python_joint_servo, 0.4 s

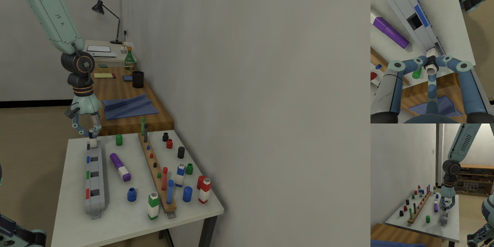R joints -20 19 132 -13 18 -89, 336 122 99, 7 -1 -100, -51 86 -4, 20, tips 0 -19 147, 13 8 145, -18 10 146. Torso joints 289. Base. Camera 375 -611 519, 36 81 -46, 93 -35 11
arm.servo_j([-0.352, 0.338, 2.311, -0.229, 0.321, -1.547])
arm.gripper.move(0.020)
arm.move_thumb(0.000, -0.019, 0.147)
arm.move_index(0.013, 0.008, 0.145)
arm.move_middle(-0.018, 0.010, 0.146)
torso.move(0.289)
base.move(0.000, 0.000, 0.000)

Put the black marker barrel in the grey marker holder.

arm.servo_j([-0.351, 0.367, 2.312, -0.251, 0.291, -1.524])
arm.gripper.move(0.005)
arm.move_thumb(-0.001, 0.004, 0.133)
arm.move_index(-0.007, -0.004, 0.132)
arm.move_middle(0.009, -0.010, 0.127)
